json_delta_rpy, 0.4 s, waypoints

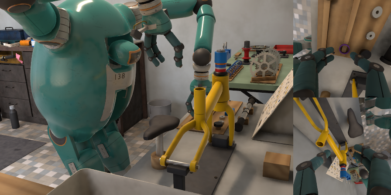R 384 -146 361, 12 33 -94, -94 34 0, 58, tips 0 -38 145, 12 37 147, -12 37 147. L 345 243 64, -3 -2 -100, 98 19 -3, 40, tips 0 29 146, 12 -28 147, -12 -28 147. Base. Camera 743 -920 522, -47 83 -30, 88 47 -6

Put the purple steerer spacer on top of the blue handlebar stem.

{"right": {"position": {"x": -0.2, "y": -0.1, "z": 0.2}, "thumb": {"thumb_x": 0.0, "thumb_y": 0.7, "thumb_z": 0.0}, "index": {"index_x": 0.0, "index_y": 0.0, "index_z": 0.1}, "middle": {"middle_x": 0.0, "middle_y": 0.4, "middle_z": 0.0}}, "left": {"position": {"x": 7.5, "y": -2.5, "z": -43.0}, "rotation": {"roll": 0.1, "pitch": 0.2, "yaw": 0.1}, "thumb": {"thumb_x": 0.0, "thumb_y": 0.3, "thumb_z": 0.1}, "index": {"index_x": 0.0, "index_y": -0.3, "index_z": 0.1}, "middle": {"middle_x": 0.0, "middle_y": 0.3, "middle_z": 0.3}}, "base": {"forward": 0.0, "left": 0.2, "turn_left": 0.0}}
